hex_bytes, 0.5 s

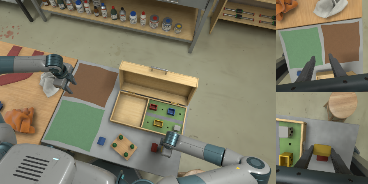R 163 1192 162, 0 100 0, -28 0 -96, 59. L -374 1010 470, 0 100 0, 25 0 97, 49. Base. Camera 1265, 0 92 40, 100 0 0

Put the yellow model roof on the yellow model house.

71767A7327FC7FEC639398028048038008008009E8800800800
